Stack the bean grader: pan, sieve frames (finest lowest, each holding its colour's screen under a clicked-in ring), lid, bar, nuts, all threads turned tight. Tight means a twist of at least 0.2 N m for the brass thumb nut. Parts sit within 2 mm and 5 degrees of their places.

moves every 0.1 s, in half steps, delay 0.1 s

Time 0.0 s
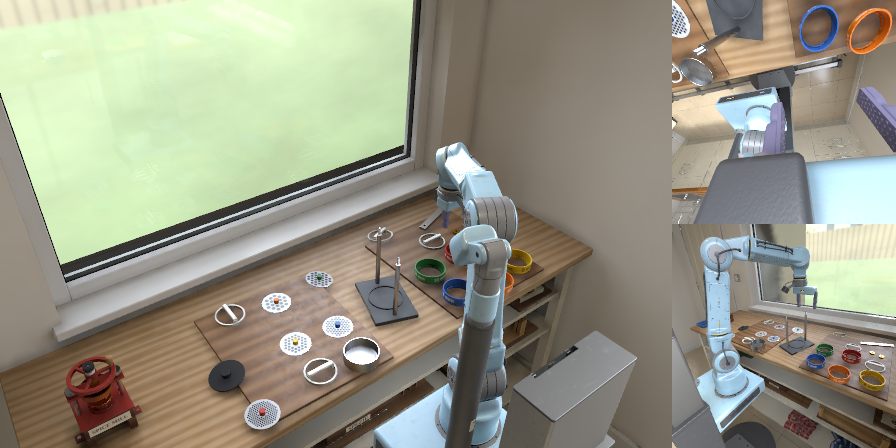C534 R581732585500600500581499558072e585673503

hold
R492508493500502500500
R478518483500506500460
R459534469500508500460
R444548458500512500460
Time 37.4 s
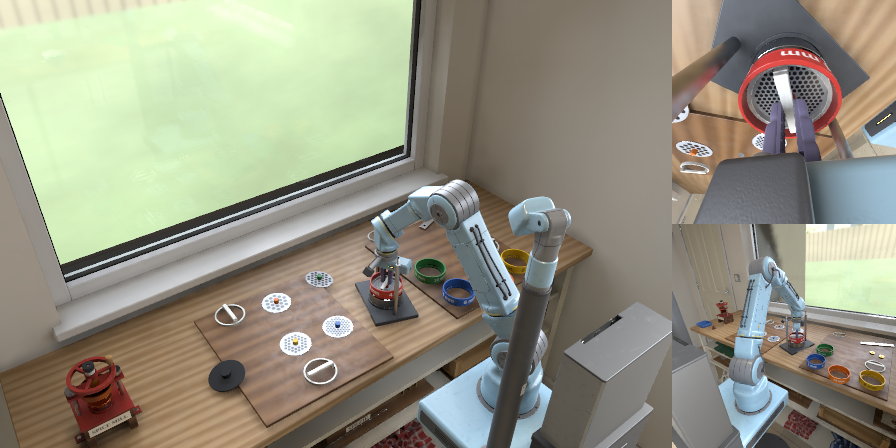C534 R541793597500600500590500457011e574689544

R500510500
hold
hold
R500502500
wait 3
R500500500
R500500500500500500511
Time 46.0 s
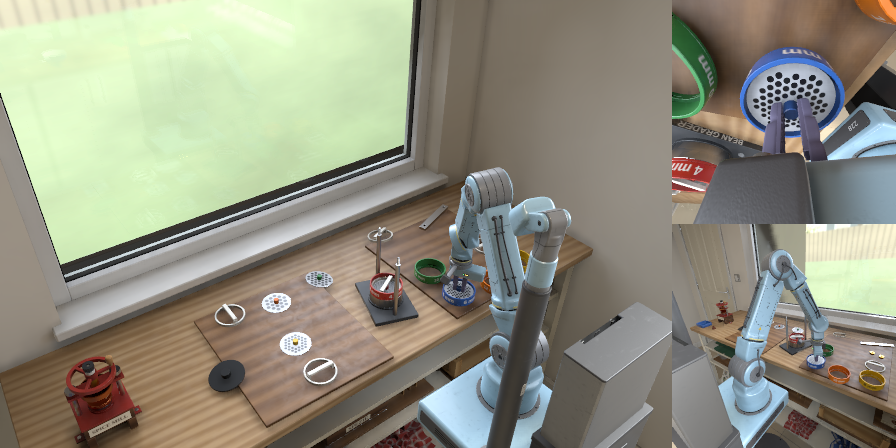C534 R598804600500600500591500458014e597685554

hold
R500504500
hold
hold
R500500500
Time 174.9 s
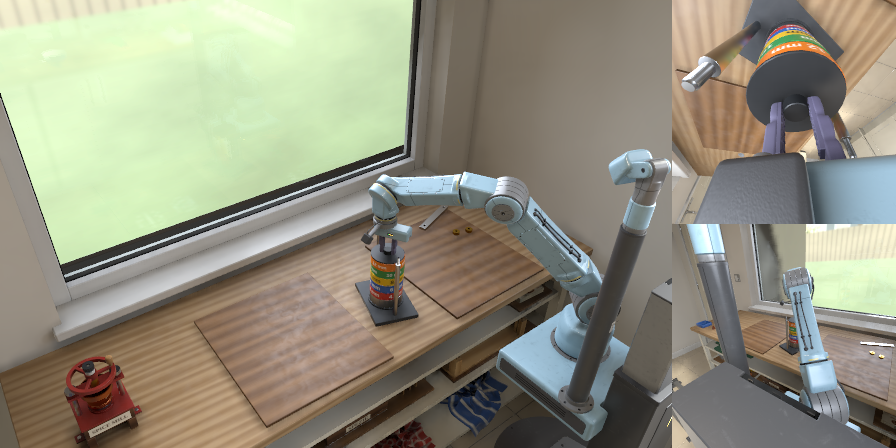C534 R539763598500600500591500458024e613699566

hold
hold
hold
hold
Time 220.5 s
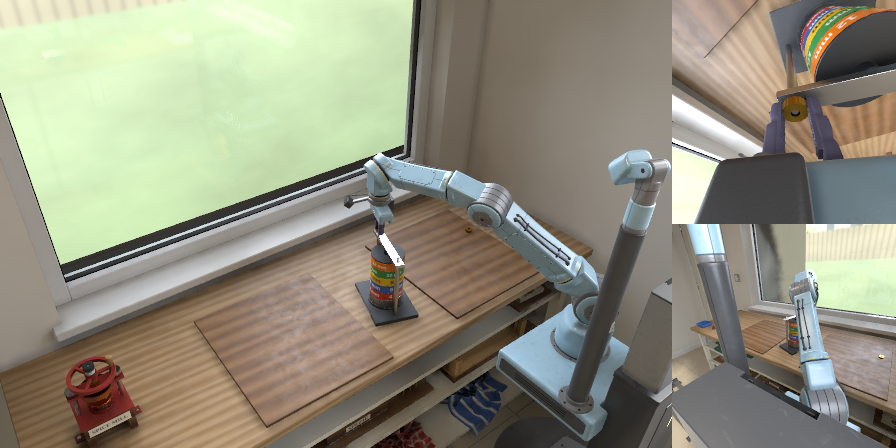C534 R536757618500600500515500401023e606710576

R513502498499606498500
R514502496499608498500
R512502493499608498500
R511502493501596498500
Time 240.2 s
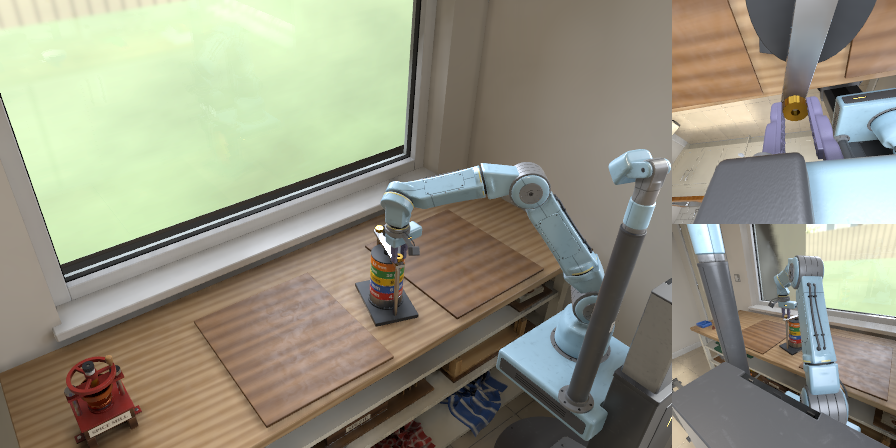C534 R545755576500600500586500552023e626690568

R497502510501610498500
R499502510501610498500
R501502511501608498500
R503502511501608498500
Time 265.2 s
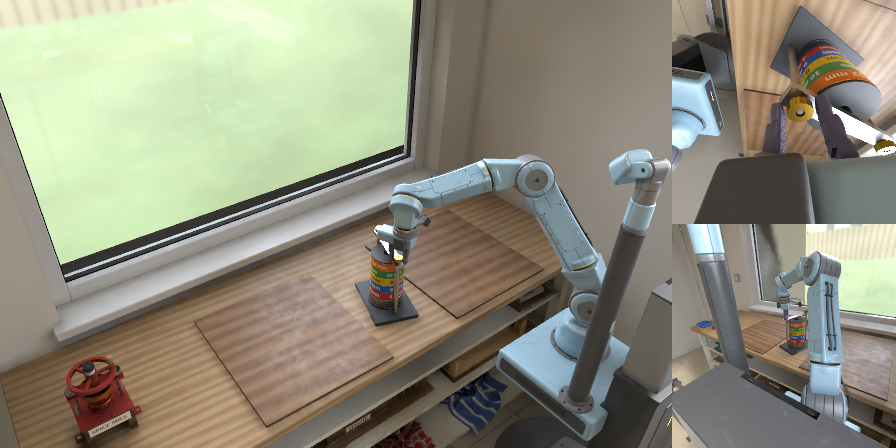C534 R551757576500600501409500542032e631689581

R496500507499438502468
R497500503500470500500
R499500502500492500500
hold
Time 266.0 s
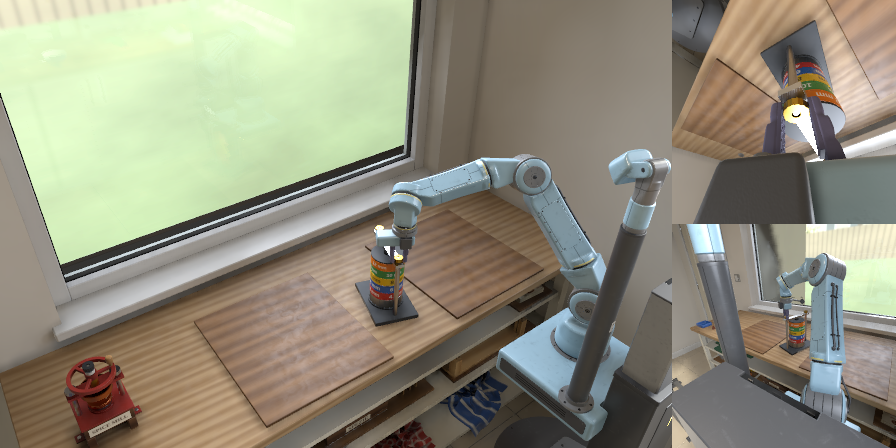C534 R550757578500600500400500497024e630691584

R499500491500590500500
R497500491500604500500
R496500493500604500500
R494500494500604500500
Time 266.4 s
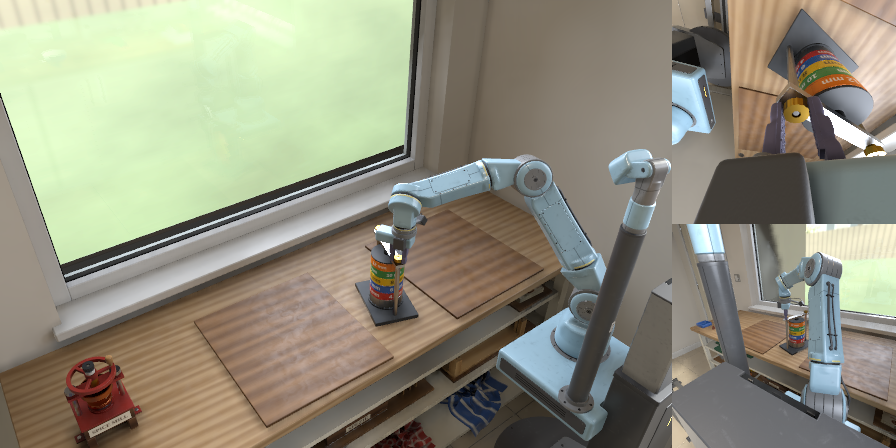C534 R550757576500600500415500552024e630690580

R494500494501604498500
R493500496501606498500
R492500498501604498500
R492500500501606498500
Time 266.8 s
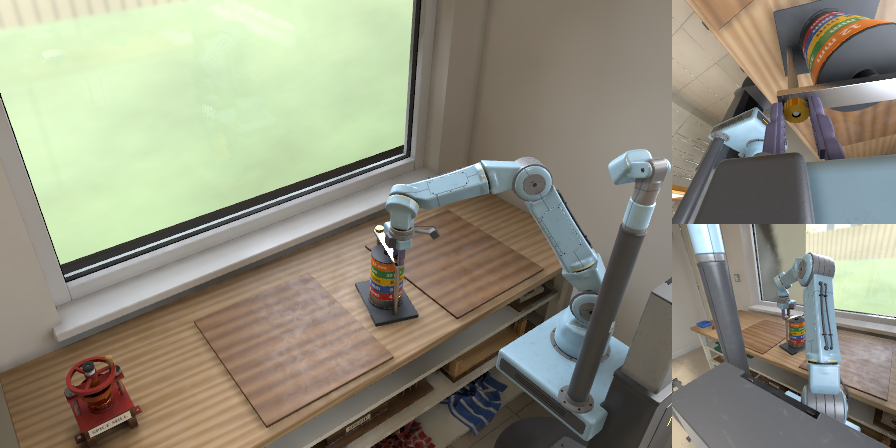C534 R548757575500600500477500597024e628689575

R491500501501610498500
R493500504501612498500
R494500506501610498500
R496500507500608500500
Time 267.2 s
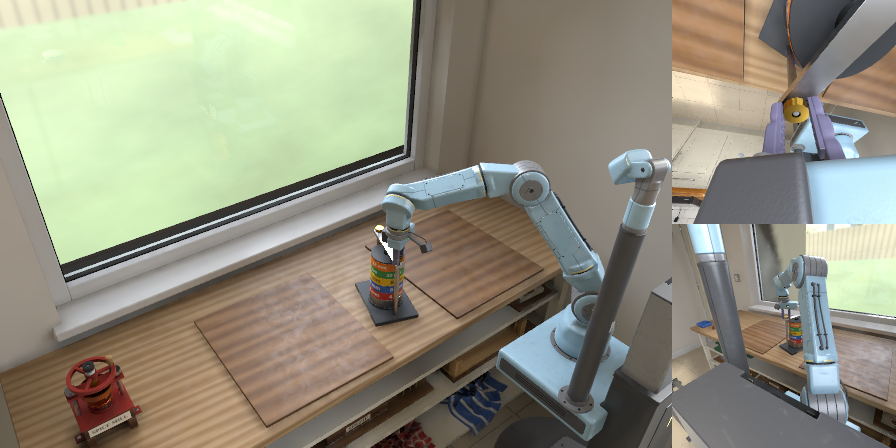C534 R545757575500600500555500583024e626690571

R497500510500610500500
R499500510501610498500
R501500511501610498500
R501500509501608498500
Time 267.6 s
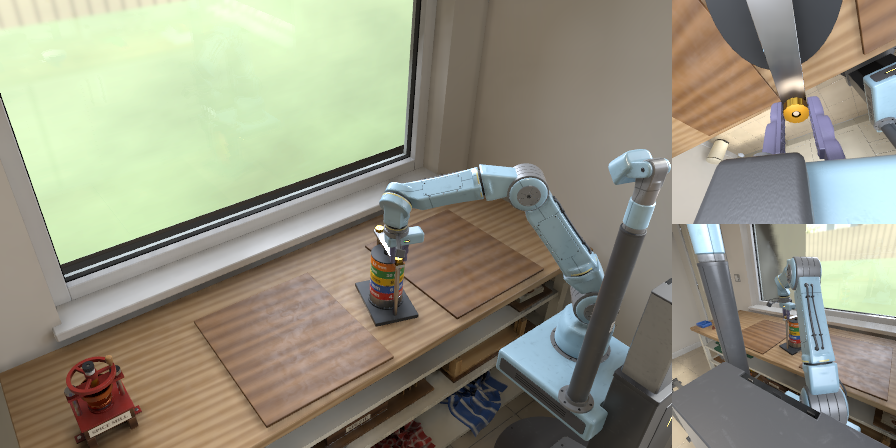C534 R544757577500600500599500516024e624690566

R503500509501600498500
R504500507500590500500
R505500506500576500500
R505500506500562500500
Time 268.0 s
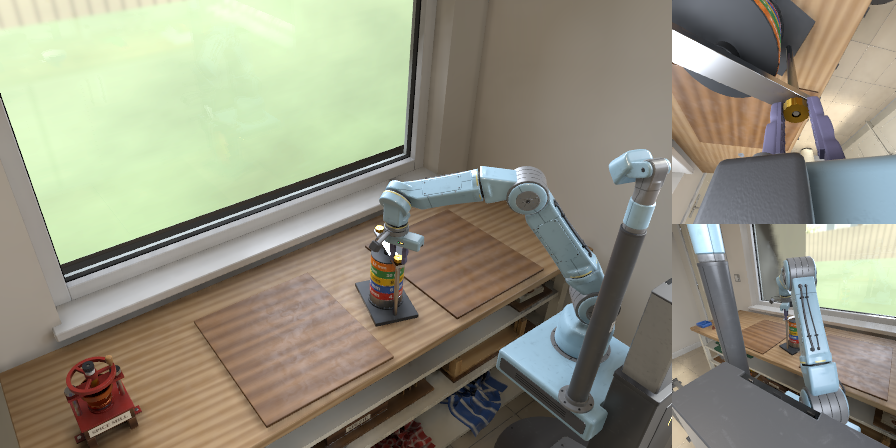C534 R545757579500600500582500443024e624690563

R505500504500558500500e503500497
R505500504500558500500
R507500504500558500500
R505500504500556500500
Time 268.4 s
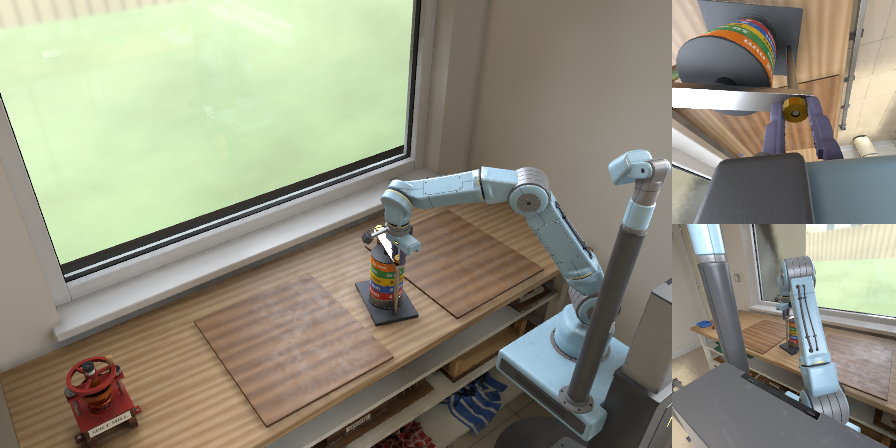C534 R546757580500600500550500414023e624690561

R504500501499536498500
hold
R500500500500506500500
hold
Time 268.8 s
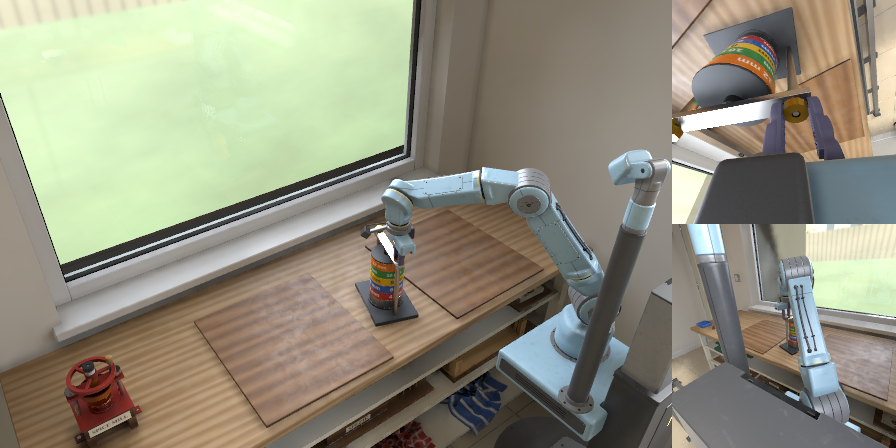C534 R546757581500600500528500404024e624690560

hold
R500500500500504500511
hold
hold
hold
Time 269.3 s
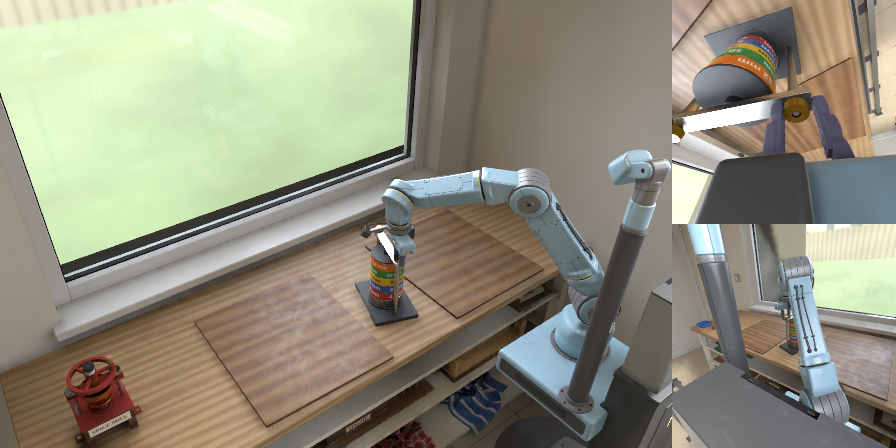C534 R547757581500600500527500404035e624690560

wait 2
R500500500
R499496502
R499482502
R502466501
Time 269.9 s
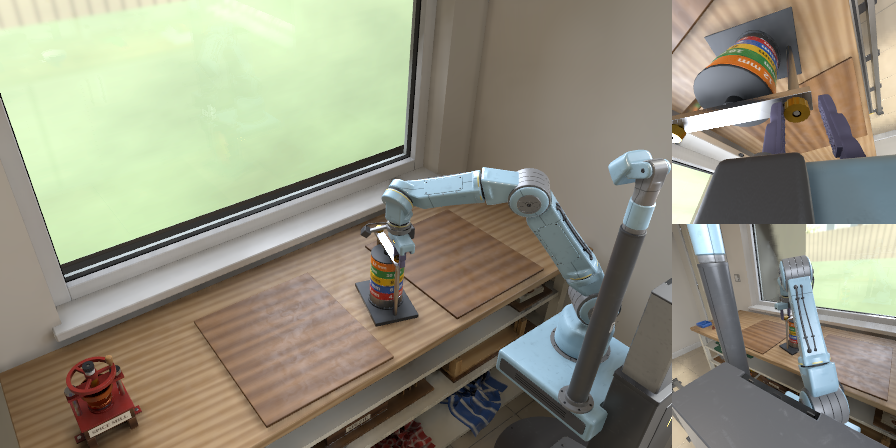C534 R546757581500600500526500403035e624690560

R515446498
R531432495500500500537
R553436491
R569448486
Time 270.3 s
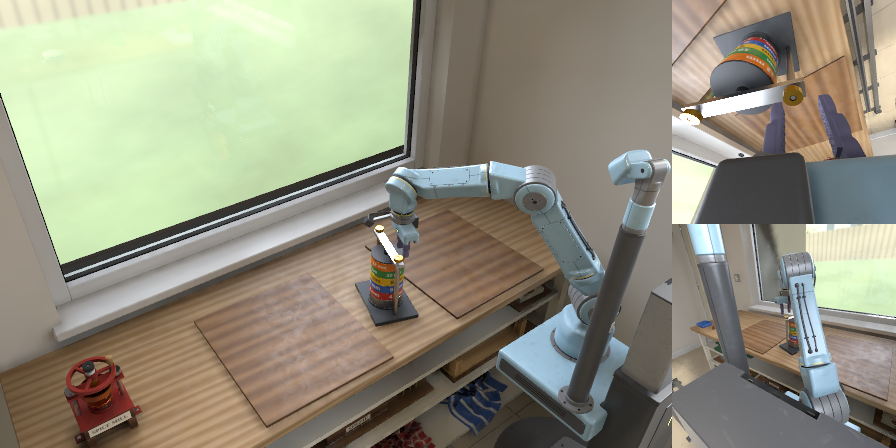C534 R550746580500600500526500403036e629687559

R574458485
R567466487
R548478494
R530486497
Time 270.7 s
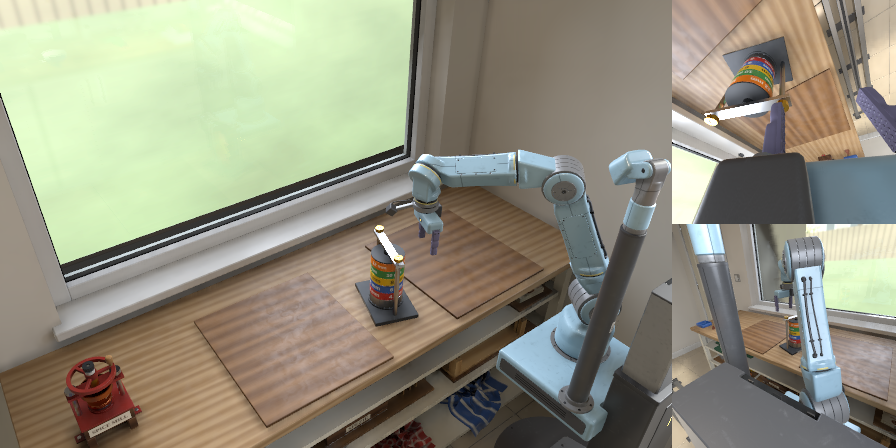C534 R564736577500600500526500403072e644679557

R513494498
hold
hold
hold
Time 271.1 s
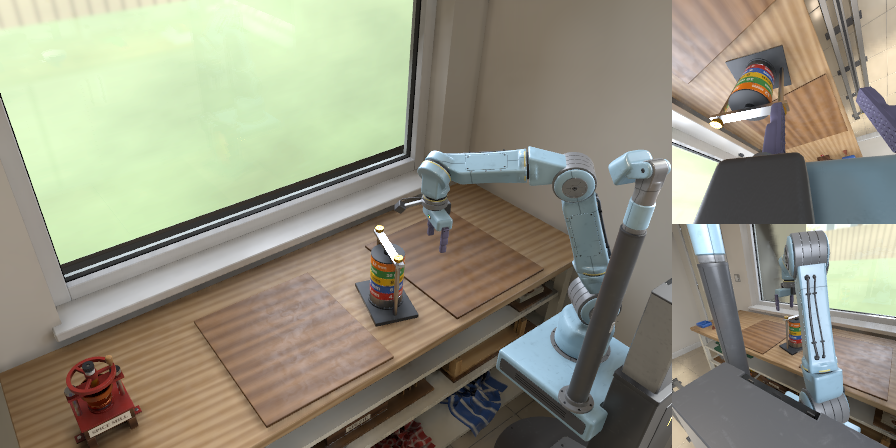C534 R569734577500600500526500403072e648677557

hold
hold
hold
hold
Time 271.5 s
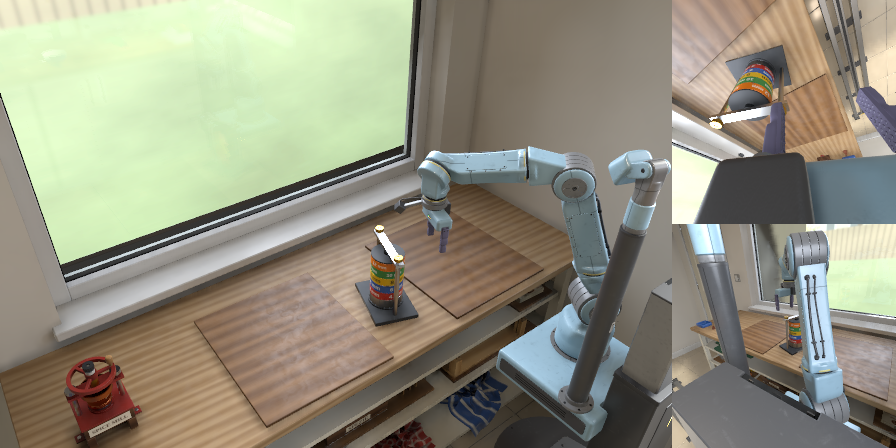C534 R569734577500600500526500403072e648677557

hold
hold
hold
hold
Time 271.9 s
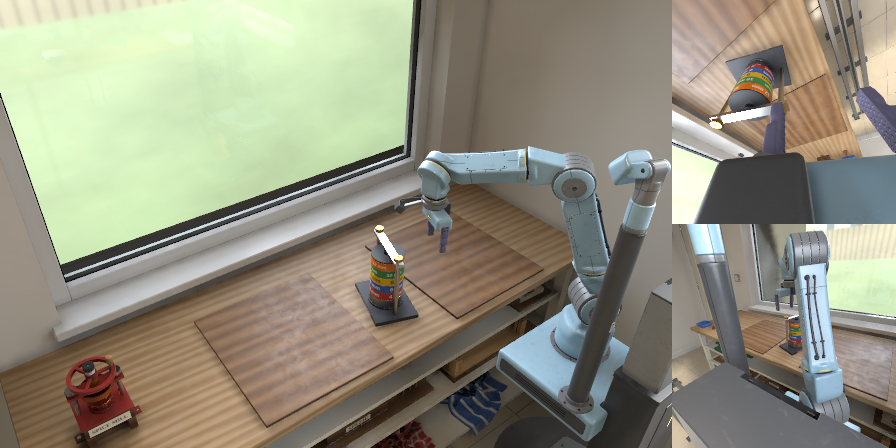C534 R568734577500600500526500403072e648677557

done
